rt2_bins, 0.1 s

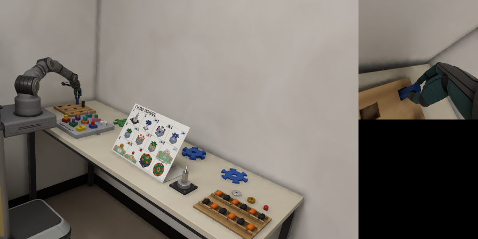R 595 358 864, -1 0 -100, 87 49 -1, 6, tips 13 26 104, 13 53 104, 5 36 59. Base. Camera -680 -1651 1597, 74 58 -33, 65 -75 13

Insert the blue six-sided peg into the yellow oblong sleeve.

0 126 119 142 128 128 128 255 128 128 128 128 128 128 128 128 127 128 128 128
